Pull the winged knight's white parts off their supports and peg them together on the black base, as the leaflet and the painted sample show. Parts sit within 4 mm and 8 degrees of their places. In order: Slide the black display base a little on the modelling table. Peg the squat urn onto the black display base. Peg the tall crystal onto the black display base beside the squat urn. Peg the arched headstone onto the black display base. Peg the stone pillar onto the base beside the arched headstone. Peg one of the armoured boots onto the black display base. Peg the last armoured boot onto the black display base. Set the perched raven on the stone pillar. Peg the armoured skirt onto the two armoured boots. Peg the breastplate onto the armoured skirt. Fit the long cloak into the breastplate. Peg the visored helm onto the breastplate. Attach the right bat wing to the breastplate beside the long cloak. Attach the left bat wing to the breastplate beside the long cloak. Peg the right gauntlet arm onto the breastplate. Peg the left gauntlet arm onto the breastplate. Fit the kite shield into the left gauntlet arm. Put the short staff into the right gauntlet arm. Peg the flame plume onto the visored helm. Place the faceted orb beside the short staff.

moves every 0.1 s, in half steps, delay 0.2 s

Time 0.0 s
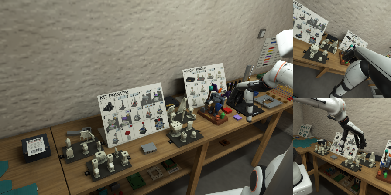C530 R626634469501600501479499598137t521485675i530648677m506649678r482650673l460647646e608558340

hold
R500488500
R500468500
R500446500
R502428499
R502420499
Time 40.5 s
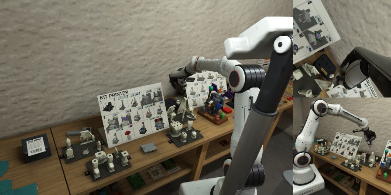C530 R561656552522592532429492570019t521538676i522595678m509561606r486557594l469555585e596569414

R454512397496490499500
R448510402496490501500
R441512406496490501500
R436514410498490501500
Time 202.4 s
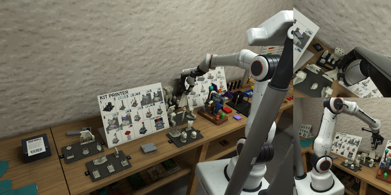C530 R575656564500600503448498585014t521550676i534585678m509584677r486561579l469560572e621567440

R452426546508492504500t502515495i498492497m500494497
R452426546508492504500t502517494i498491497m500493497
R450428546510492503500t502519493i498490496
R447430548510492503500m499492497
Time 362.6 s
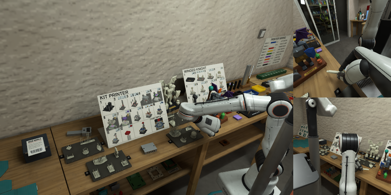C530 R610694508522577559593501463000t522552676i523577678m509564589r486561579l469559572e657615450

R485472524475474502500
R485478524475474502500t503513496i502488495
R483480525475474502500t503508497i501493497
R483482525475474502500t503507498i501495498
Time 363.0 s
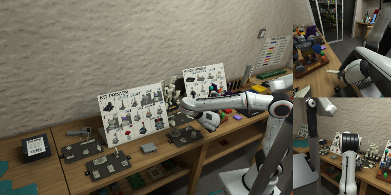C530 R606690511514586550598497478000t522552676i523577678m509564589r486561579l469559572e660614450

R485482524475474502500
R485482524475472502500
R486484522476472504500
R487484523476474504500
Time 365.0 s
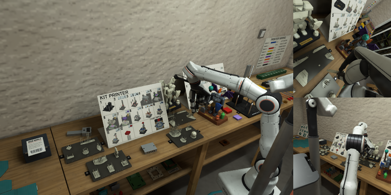C530 R589677529498595469570523567000t523552676i523577678m509564589r486561579l469559572e653617461

Rt501506498i501494498
hold
hold
R503498497
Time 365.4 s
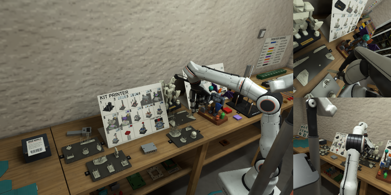C530 R589677529497595470570523567000t523552676i523577678m509564589r486561579l469559572e654617461

hold
hold
hold
R496496506495486504500
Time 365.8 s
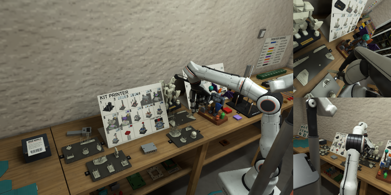C530 R589677529497595470570523567000t523552676i523578678m509564589r486561579l469559572e654617461

R490492514490470508500
R487488519488466508500t501507498i501493498
R487488517489466510500t501509498i501491497
R486490515489466510500t502511497i502489496
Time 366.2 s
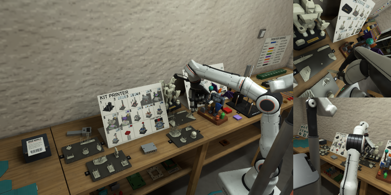C530 R587676531499593464557530576000t523552676i523578678m509564589r486561579l469559572e653617462

R486490515489466510500t502512496i502488495
R486490515489466512500t501514495i502487495
R486490515489466512500t501516495i502486495
R486488515489466512500
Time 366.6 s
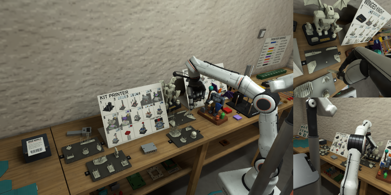C530 R584674534504589455533541585000t523552676i523577678m509564589r486561579l469559572e652618465

R486490515489468510500t502515495
R488490515489468510500i503485494
R486490513489466512500
R486490513491468511500
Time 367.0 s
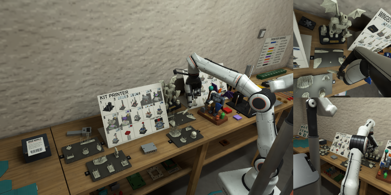C530 R580672537511586449508550586000t523553676i523577678m509564589r486561579l469559572e649620470

R487490513491468511500
R487488513498468511500
R487486511504466511500
R485486507509466514500
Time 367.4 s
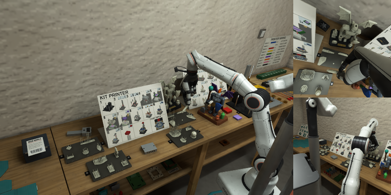C530 R577670541518584449479554582000t523552676i524577678m509564589r486561579l469559572e646623475

R486486509511468513500
R488486508511468513500
R488488508509468514500
R488486508509466514500
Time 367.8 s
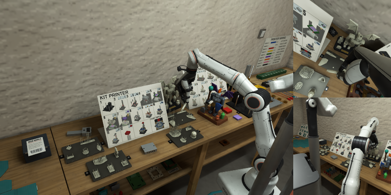C530 R574668543523588459457547577000t523552676i524577678m509564589r486561579l469559572e647622474

R488486508511466513500
R488486508511468515500
R488486508509468514500
R489486510509466514500
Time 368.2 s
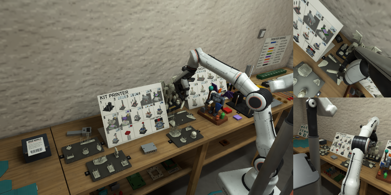C530 R571665546523593473432536565000t523552676i524577678m509564589r486561579l469559572e649621473

R489488510509466514500
R489486510509468514500
R489486510509468514500
R489488510509468514500
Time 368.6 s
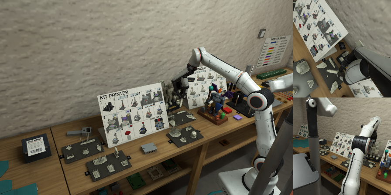C530 R568663549521596484417526549000t523552676i524577678m509564589r486561579l469559572e650621473

R489488510513468513500
R488488508518472511500
R487486506524476509500
R489486506528478507500
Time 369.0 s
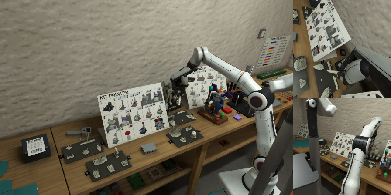C530 R564661553516599498406516530000t523552676i524577678m509564589r486561579l469559572e651621473

R490486508530478507500
R488488508530478507500
R486488509528478507500
R486488509528478507500
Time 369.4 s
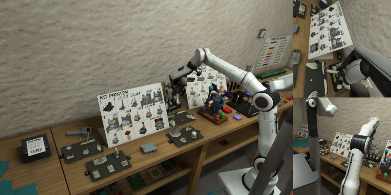C530 R561659556510597521401507515000t523552676i524577678m509564589r486561579l469559572e655618468

R489488510530478507500
R487488511530478509500
R485490511529476509500
R486490513528476507500
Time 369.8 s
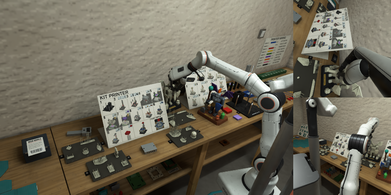C530 R556656560498589545400500497000t523552676i524577678m509564589r486561579l469559572e659616463

R486490515528478507500
R485490518528478507500
R484494520528478507500
R483500518523482507500
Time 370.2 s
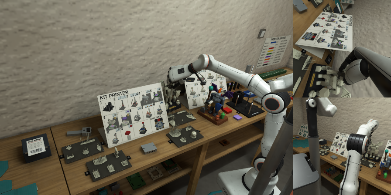C530 R551654565485578561402498479000t523552676i524577678m509564589r486561579l469559572e661615460

R486504515516488505500
R492504509t502512496i501488496
R498500501503498501500t502507498i500493498
Rt502506498i500494498
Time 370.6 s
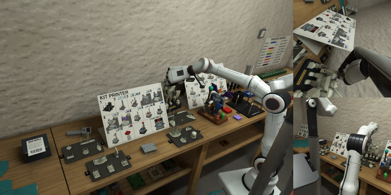C530 R548654568479571567404498472000t524552676i523577678m509564589r486561579l469559572e661615461

hold
R504498499500498500500
R504502499502488493500t501506498
R503506497504482488500
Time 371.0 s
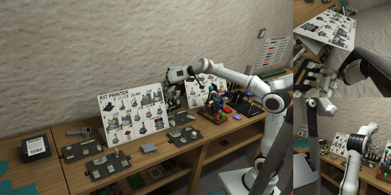C530 R548654568478570568405499470000t524552676i523577678m509564589r486561579l469559572e661615461

R504510499505486490500t500507498i501493498
R506510500t500509497i501492497
Rt500507498i501493498
Ri501494498
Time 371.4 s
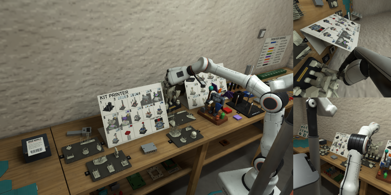C530 R548657567477570568408506462000t524552676i523577678m509564589r486561579l469559572e660616462

Rt501506499
R504498499
hold
R504498499498498501500
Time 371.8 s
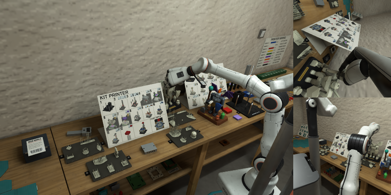C530 R548657568477570567407505462000t524551677i523577678m509564589r486561579l469559572e660616462

R504500499499496503500
R504502499499496503500
R502502499500498500500
R500502500
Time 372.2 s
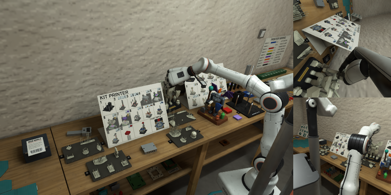C530 R549657568475570566408504460000t524551677i523577678m509564589r486561579l469559572e660616463

hold
R501500497
hold
R503500497
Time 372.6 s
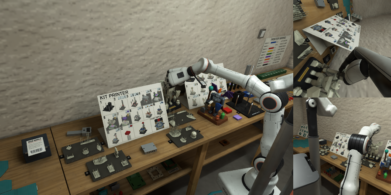C530 R548658568475570566408505460000t524552677i523577678m509564589r486561579l469559572e660616463

R505502496
R506500498t501507498i501493498
R505500502t501509497i501491497
Rt501511497i502490497
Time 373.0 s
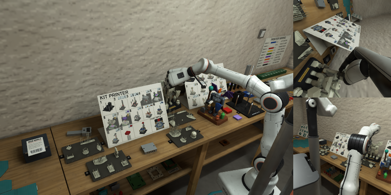C530 R549658567475570567408505460000t524552677i523577678m509564589r486561579l469559572e660616462

Rt501512496i502488496
R501500502t501513496i502486495
R499502503t501515495i502485494
R500502500
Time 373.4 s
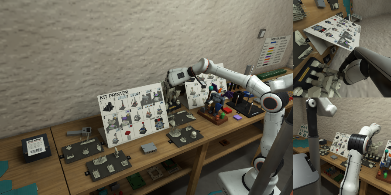C530 R548658568475570566408505460000t523552676i523577678m509564589r486561579l469559572e660616463

R503502497
hold
R504502499
hold
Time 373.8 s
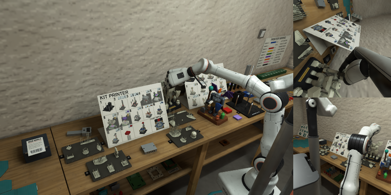C530 R548658567475570566408505460000t523552676i523576678m509564589r486561579l469559572e660616463

hold
R502496499
R502490499
R501490497503502497500
R501494496505504496500t501510497i501490497
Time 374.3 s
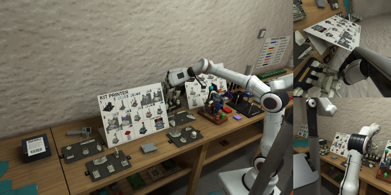C530 R548658567475570566408505460000t523552676i523576678m509564589r486561579l469559572e660616463

R501496496503504497500t501508497i501492497
Rt501506498i501494498
hold
hold
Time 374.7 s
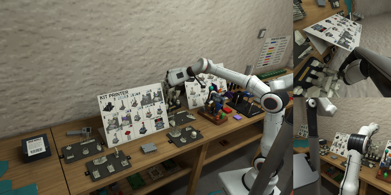C530 R548657567478570568408508462000t523552676i523577678m509564589r486561579l469559572e660616462

R502498499499496503500
R504500501497494503500
hold
hold
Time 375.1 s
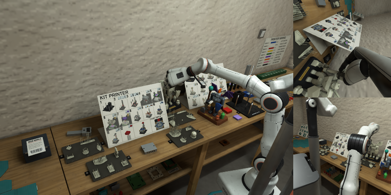C530 R548657567476570567408506460000t523552676i523577678m509564589r486561579l469559572e660616463

R502500499
hold
hold
R501500497
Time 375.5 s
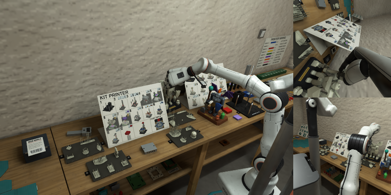C530 R548658567475570567409506460000t523552676i523577678m509564589r486561579l469559572e660616463

R502500499
hold
R504500501
hold
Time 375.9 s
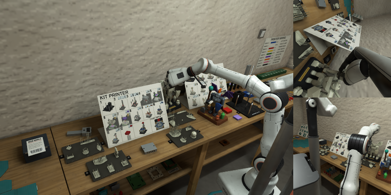C530 R548658567475570567409506460000t523552676i523577678m509564589r486561579l469559572e660616463

R504502499
hold
hold
hold
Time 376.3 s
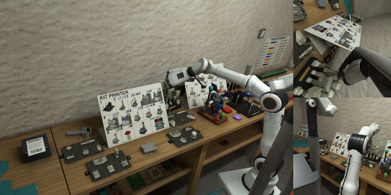C530 R549659567475570567409506460000t523552676i523577678m509564589r486561579l469559572e660616463

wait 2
R502502499
R502508499
R504510499
R504508499
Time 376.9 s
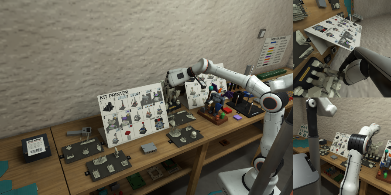C530 R548660567475570567409506460000t524552676i523577678m509564589r486561579l469559572e660616463

R503508501t500508498i501492497
R503508501t501509498i502490497
R503508501498500501500t501511497i502489496
Rt502512496i502487495
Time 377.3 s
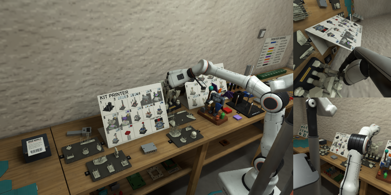C530 R549660567475570567409506460000t523552676i523577678m509564589r486561579l469559572e660616462

Rt502513496i502486495
Rt503514496i503485495
hold
R501504502499498496500
R501504502498498494500
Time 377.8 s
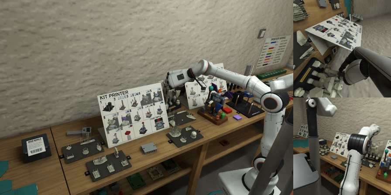C530 R549660567475570567409505460000t522553676i524576678m509564589r486561579l469559572e660616462

R497502499500498494500t500511496
R496498495504500494500t500509497i501492497
R501500496506500498500t498501502i498502502m499497516r500496514l501496512
R507502496506500504500t499501501i499502501
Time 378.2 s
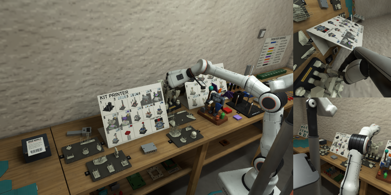C530 R548661567477571567409510459000t523556675i525572677m509564589r486561579l469559572e659616464

R508500499500500506500t499503500m500499512r500498511
R506498504495500504500t500505499i500496499
R501498504i500499500r500501500
Rt502514496i502489496m500500495r500500496l501501496
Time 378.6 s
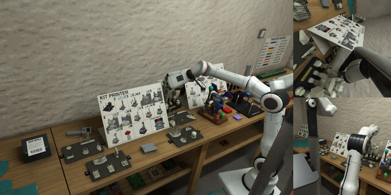C530 R549662567476570568409508459000t521555677i524571678m509561605r486557593l469555584e660616463

Rt501509497i501492497
Rm500500495r500500496l501501496
Rt501508498i500496499m500500499l501500499
Rt501500498i498510502m500500502r500500501l500499502
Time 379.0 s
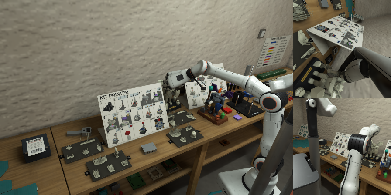C530 R548662567475571567409507459000t520554677i524570677m509562600r486557589l470556580e660616463

Rt501491499i498517501m500500505r500500503
Rt501487500i498520501m500500505r500500503l500500503
Rr500500503l500500503
Ri499507499
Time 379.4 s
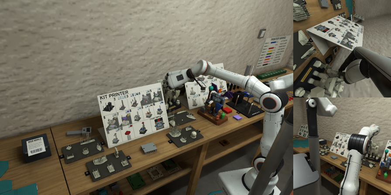C530 R548662567475571567409507459000t521550676i523581679m509562603r486557591l470556582e660616463

hold
hold
hold
hold
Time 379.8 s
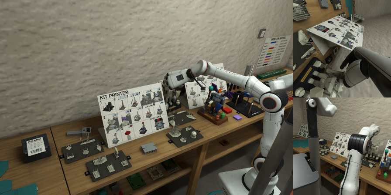C530 R548662567475570567409507459013t522542677i522590678m509562605r486557593l470556585e660616463

hold
hold
hold
hold
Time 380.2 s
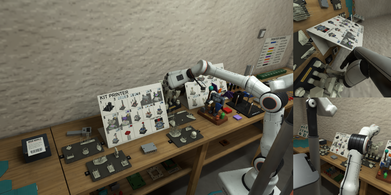C530 R548662567475570567409507459013t522542677i522590678m509562605r486557593l470556585e660616463

hold
hold
hold
hold
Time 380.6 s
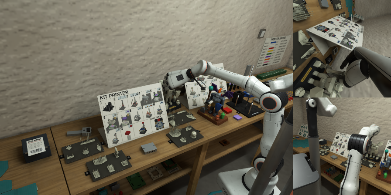C530 R548662567475570567409507459013t522542677i522590678m509562605r486557593l470556585e660616463

R508494497i500501500m499500500
R513490494
R514484487
R514478480
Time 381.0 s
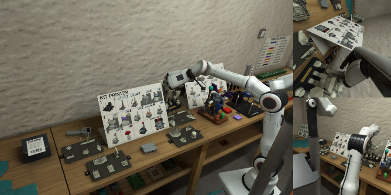C530 R549661567475570567409507459013t522542677i522590678m508562606r486557593l470556585e660616462

R515470476i500501500
R517464475m499500500
R514460480
R511460488i501501501
